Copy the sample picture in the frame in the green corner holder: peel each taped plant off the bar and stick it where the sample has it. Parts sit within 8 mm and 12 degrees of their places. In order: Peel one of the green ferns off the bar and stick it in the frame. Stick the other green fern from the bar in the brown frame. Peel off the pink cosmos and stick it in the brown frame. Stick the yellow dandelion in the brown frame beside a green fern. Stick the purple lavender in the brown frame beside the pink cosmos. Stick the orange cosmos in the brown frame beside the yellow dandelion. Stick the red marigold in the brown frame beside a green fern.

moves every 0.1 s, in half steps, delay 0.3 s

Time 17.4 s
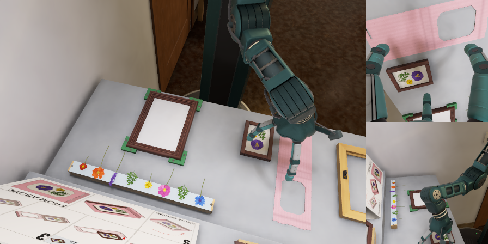C557 R567662334498599489416492446148t500416653i573542653m427542653e542607396

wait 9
R497498499500502500500
R485484495497508497500
R470466488494516496500
R455450483491526493500
R447440477488532492500
R442436477488534492500
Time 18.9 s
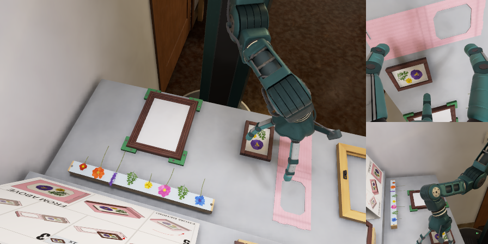C557 R563658333498599487413492452148t500416653i573542653m427542653e540608397

R442436477488532492500
R441438475488532492500
R443438474488534492500
R443436474488534492500
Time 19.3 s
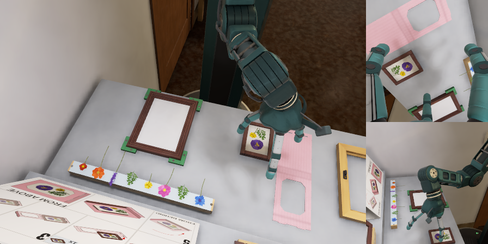C557 R551644328501598478403495475148t500416653i573542653m427542653e534609398

R444436476488534492500
R442434477486534492500
R442436477486534492500
R444438476488532492500
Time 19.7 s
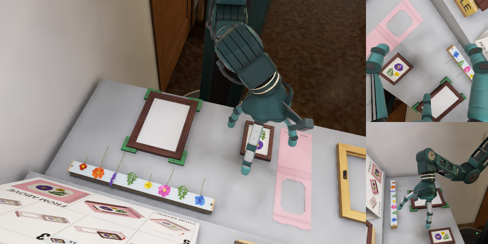C557 R539630322500595469400501501148t500416653i573542653m427542653e528608397

R443436474488532492500
R443436474489534493500
R444436476486534492500
R444436476486534492500
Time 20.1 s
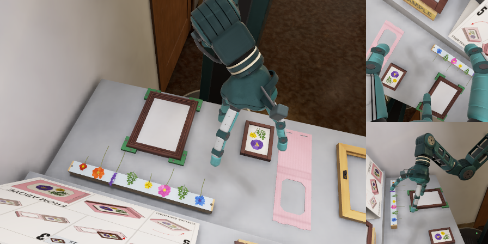C557 R525614316497592460404509528148t500416653i573542653m427542653e522605394

R444436476488534492500
R444436476488534492500
R446438475487532494500
R454446479489526493500
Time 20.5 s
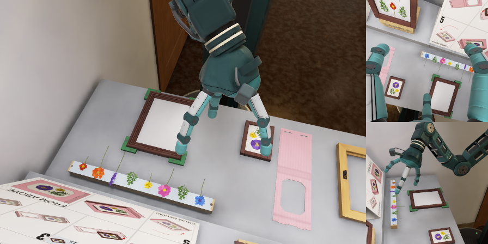C557 R514602312492588454414518548148t500416653i573542653m427542653e516601391

R465460485492520495500
R480476493495512498500
hold
hold
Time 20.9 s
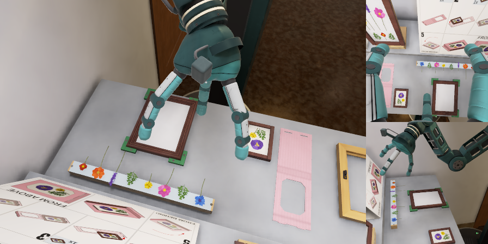C557 R503590307487585449426526562148t500416653i573542653m427542653e512596387

hold
hold
hold
R505500502 B501500499
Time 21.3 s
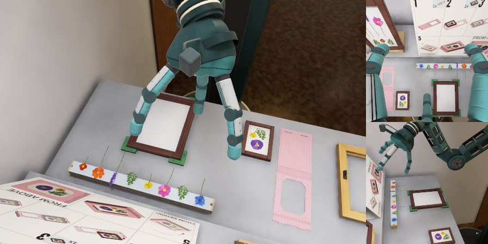C557 R503589307486585449428527564148t500416653i573542653m427542653e512596387

R508500505 B504500496
R512500508 B506500493
R515502511500498500500 B508500490
R520504514 B510500488
R528502517500496500500 B513500485
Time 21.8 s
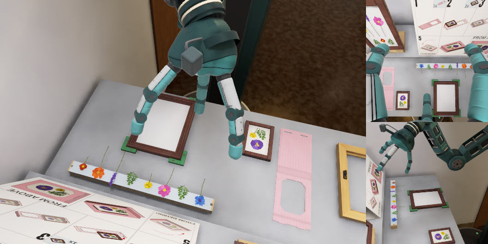C557 R503589307486585449428527564148t500416653i573542653m427542653e511597386

R535500518500496500500 B514500484
R540500518502496499500 B515500483
R545500518502494499500 B515500483
R548500518500494500500 B515500482
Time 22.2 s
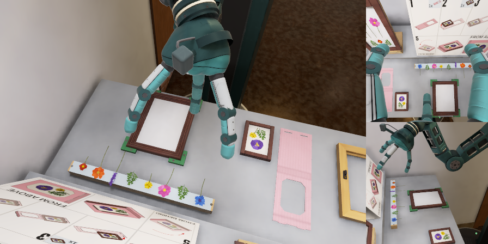C557 R500589308485584449429527565148t500416653i573542653m427542653e509599384

R548500517500494500500 B515500483
R548500517500492500500 B514500484
R546500515500492500500 B513500485
R542500512502494499500 B511500486
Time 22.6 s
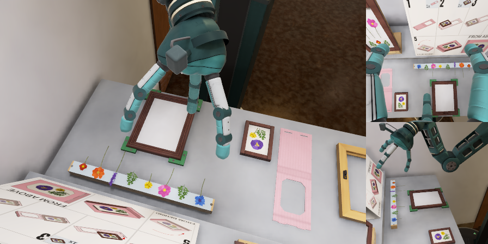C557 R499589308484585449430527566148t500416653i573542653m427542653e507602381

R537500510502496499500 B510500489
R532500508500496500500 B508500492
R528500505500494500500 B505500494
R521498500
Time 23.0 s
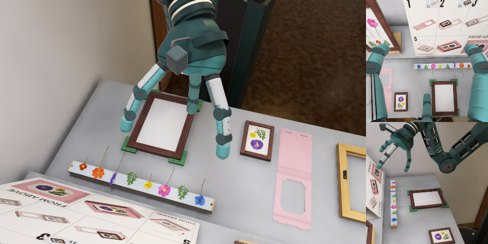C557 R499589307485585449429526566148t500416653i573542653m427542653e505603378

R515498498500498500500
R513498499500498500500
R509500500
hold
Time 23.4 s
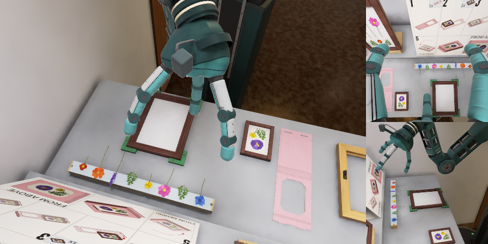C557 R501589307485585449428526565148t500416653i573542653m427542653e506603377

hold
hold
hold
R504500500
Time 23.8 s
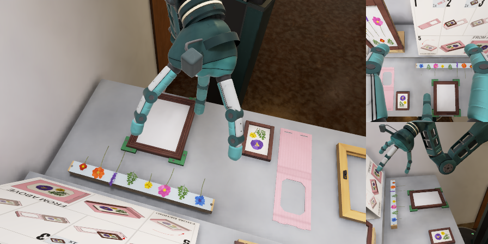C557 R503589307486585449428526564148t500416653i573542653m427542653e506603377

R519500494493496499500t500506500i495497500m505497500
R537502488485490502500t500512500i490494500m510494500
R555504483479484503500t500511500i490494500m510494500
R567506481473482501500t500509500i491495500m509495500
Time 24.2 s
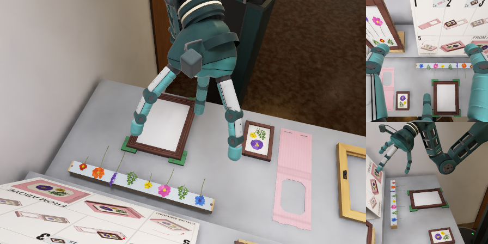C557 R505590306487584447427528563148t500417653i571541653m429541653e507604378

R572506478470482501500t500506500i491495500m509495500
R572506478470482501500t500505500i491495500m509495500
R571506476471480502500t500505500i497498500m503498500
R571506476471480502500t500507500i497498500m503498500
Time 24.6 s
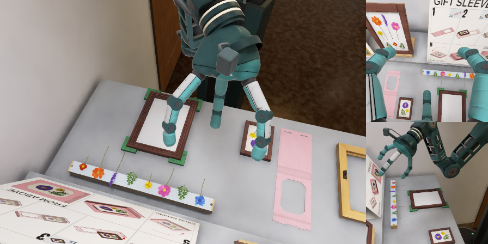C557 R518590301493572431420537547120t500431653i559534653m441534653e514610385

R571506476470480501500t500505501i489493500m511493500
R570506477470480501500t500498500i499499500m501499500
R558506481475484500500t500501499
R545504486480488502500
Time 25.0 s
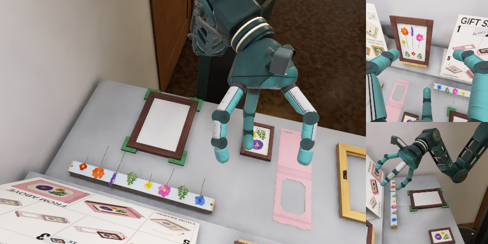C557 R534591295503556417414543526104t500438653i551530653m449530653e519615392

R525502491
hold
R500500500499498498500
R498500501
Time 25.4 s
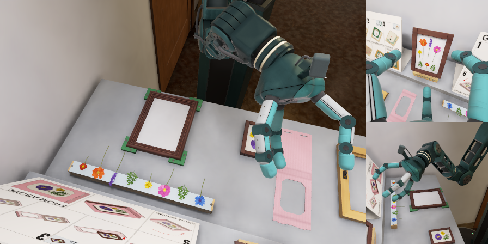C557 R544592292509544411411545513105t500439652i553530653m447530653e522616396

R498500501500500500500
hold
hold
R487518505509502500500t500503500i498499499m501499499
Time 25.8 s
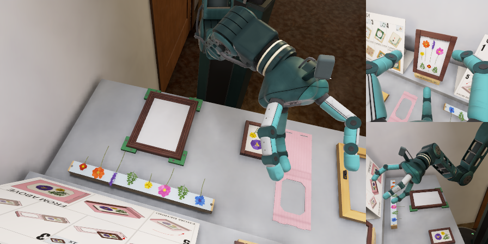C557 R544592292510544411412545512105t500439652i553531653m447530653e522617396

R473536513518506499500t500509500i494496499m506496499
R460554518526510497500t500512501i490494500m510494500
R454566521531512498500t500509500i489494500m511494500
R451570523534512499500t500505500i489494498m511494498
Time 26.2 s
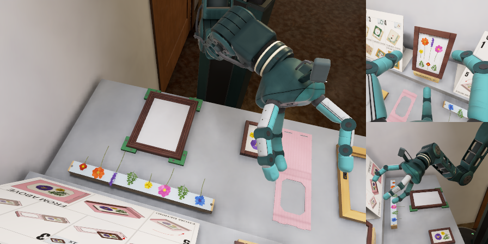C557 R542596293509549413412544517100t500443652i550529652m449529652e521617397

R451570523533512497500t500506499i490494493m510494493
R450572521535512496500t500510492i490494488m510494488
R450572521536512498500t500512489i489494487m511494487
R451570523534512499500t500512486i490494491m510494491
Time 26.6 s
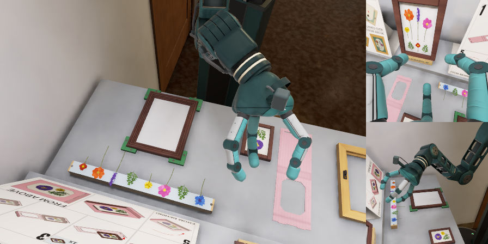C557 R530613299502571429416539537068t500455652i535520648m465520648e518618399

R451570523534512499500t500511491i495497496m505497496
R448570522536512498500
R450570521533512497500t500504499i498499500m503498500
R450572521533512497500t500501501i499499499m501499499
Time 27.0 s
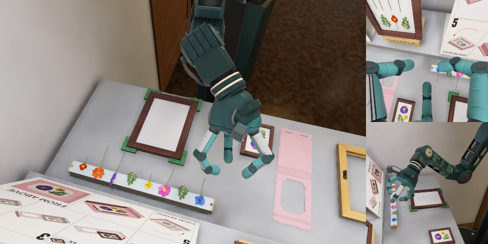C557 R519629305498587450420529553041t500471637i525514637m475514637e516618399

R450572521534512499500t500498502i491495495m509495495
R451570519533510497500t500501500i499499500m501499500
R453572515535510496500
R463574500535508496500t500502498
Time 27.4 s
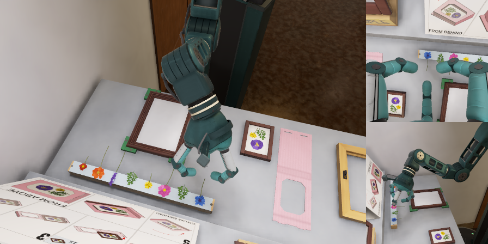C557 R508645310497596474426515565033t500472638i520512634m480512634e512617397

R475570484530504497500
R485560477523502496500
R493544479516502496500
R497522490508500498500
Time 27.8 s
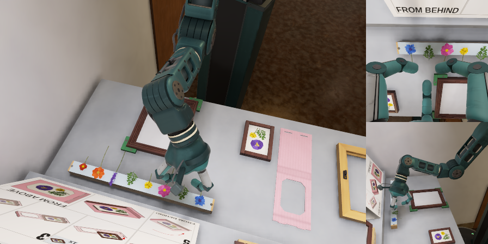C557 R501661310499600498429501571035t500474636i522513637m478513637e508611388

R499506498
hold
hold
R501510502
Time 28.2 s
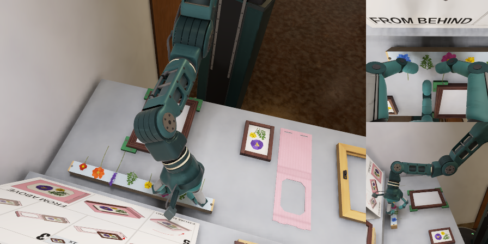C557 R500665308501600504429498571035t500474636i522513637m478513637e506607382

R501520502
R501524502
R501522502
R501522502500502500500
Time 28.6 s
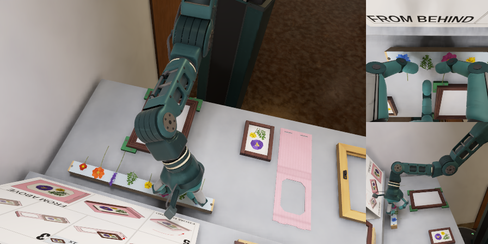C557 R500667308501600503430498571035t500474636i522513637m478513637e506607382

R501520502
R500512500
hold
hold
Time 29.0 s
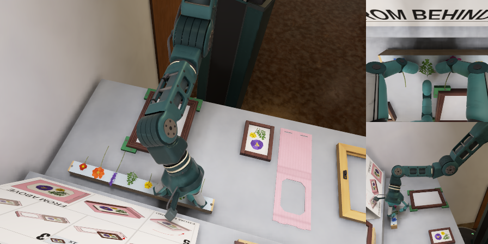C557 R500672309501600503430498571035t500474636i522513637m478513637e506607382

Rt500505500i496498500m504498500
Rt500503499i497499499m503498498
Rt500504499i495497498m505497497
Rm504497497
R500496500m503498499
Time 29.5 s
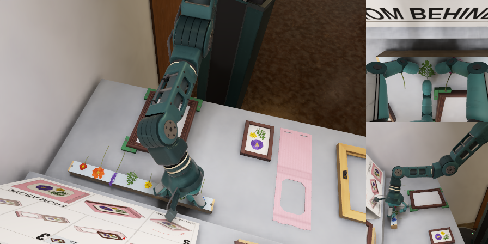C557 R500673309501600503430498571029t500477636i520511636m480511636e506607382

R500488500i498499499m502499499
R500482500
R500480500
R500480500
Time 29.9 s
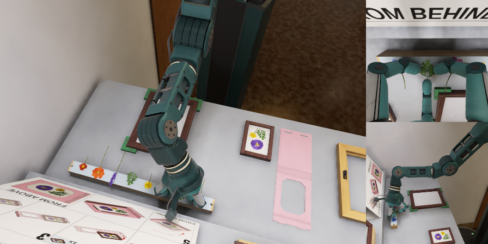C557 R500671309501600503430499572028t500477636i519511636m481511636e506607382

R501480502
R500484500
hold
hold
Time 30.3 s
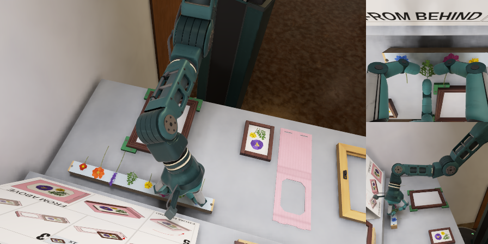C557 R500667309501600503430499571028t500477636i519511636m481511636e506607383

hold
R499502526500498500500
R498504554502496499500
R497506580501494497500
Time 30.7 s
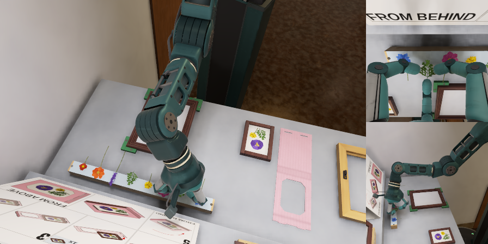C557 R500666309501600503430498571028t500477636i519511636m481511636e506607383

R495506593501492497500m503498499
R496508599503492496500i497498499
R496508599503494496500t500503498m503498498
R496508599503494496500
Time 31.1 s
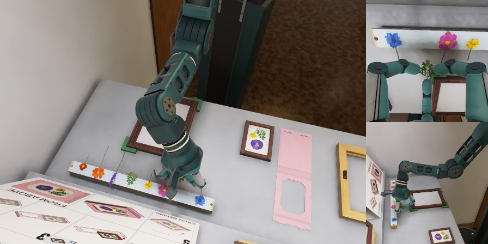C557 R500667324502600503427499568028t500477636i519511636m481511636e508616396

R494508600503492496500
R494508600503492498500i497498498
R495508601503492498500
R496508599503492496500
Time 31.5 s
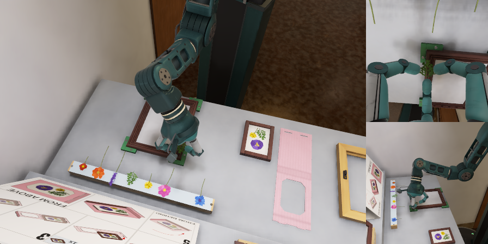C557 R499669349505600504423501564028t500477636i519511636m481511636e512622413

R495508597503492496500
R496512590503494498500
R496518578503494498500
R497524548
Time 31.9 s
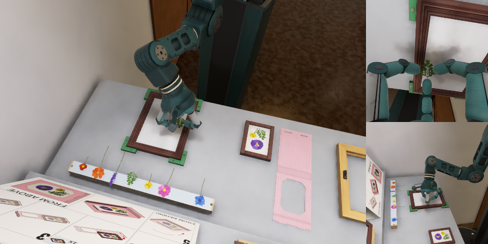C557 R498670370507600505420502559028t500477636i519511636m481511636e518624428

R499526519
R499524503t500502499i498499499m503499499
R499518498m502499499
hold
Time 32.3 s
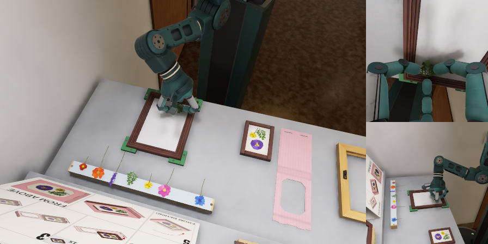C557 R498675379508600507418502558028t500477636i519511636m481511636e523624434

R500502500
hold
hold
Rt500501499i499499499m501499499
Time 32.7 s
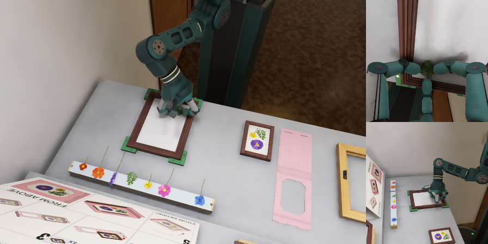C557 R498677379507599507418502558028t500477636i519511636m481511636e523624434

Rm501500500
Rt500499500i501500500m499500500
Rt500498500i501501500m499501500
Rt500497500i502501500m498501500
Ri503502500m497502500
